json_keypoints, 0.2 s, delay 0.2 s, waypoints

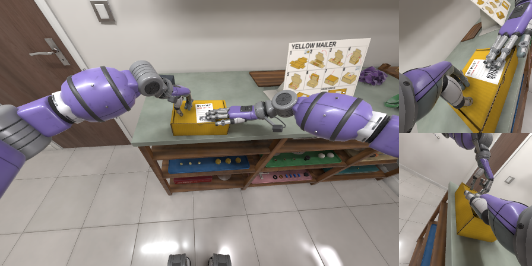R 534 -116 898, 9 30 -95, 27 91 31, 27, tips 55 104 75, 27 143 97, -2 148 107, -17 142 101. L 590 63 951, 7 -4 -100, -83 55 -8, 27, tips 15 -26 124, 24 -68 125, 6 -67 125, -10 -40 66. Base. Head 0 50. Camera 159 0 1316, 64 0 -77, 0 -100 0
{"right": {"points": [523.1, -151.9, 1011.8, 527.7, -137.6, 890.4, 540.6, -94.8, 905.1], "thumb": [55.4, 103.9, 74.6], "index": [26.9, 143.4, 97.2], "middle": [-1.9, 148.4, 106.8], "ring": [-17.5, 141.9, 101.3]}, "left": {"points": [582.1, 68.5, 1070.9, 571.0, 75.9, 949.4, 609.7, 50.3, 953.2], "thumb": [15.3, -25.7, 124.5], "index": [23.9, -67.6, 125.2], "middle": [6.3, -67.0, 125.1], "ring": [-10.0, -40.3, 65.9]}, "base": [0.0, 0.0, 0.000], "head": [0.000, 0.874]}

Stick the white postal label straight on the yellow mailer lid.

{"right": {"points": [523.1, -150.9, 997.4, 527.6, -137.7, 875.8, 540.8, -94.0, 890.5], "thumb": [55.3, 103.9, 74.7], "index": [26.3, 143.0, 97.5], "middle": [5.8, 151.6, 103.7], "ring": [-17.8, 144.9, 97.2]}, "left": {"points": [581.9, 68.5, 1065.5, 571.9, 75.3, 944.1, 609.1, 50.8, 947.8], "thumb": [15.1, -26.0, 124.7], "middle": [6.3, -67.2, 124.9], "ring": [-10.1, -40.4, 65.3]}, "base": [0.3, 0.0, 0.000], "head": [-0.005, 0.871]}
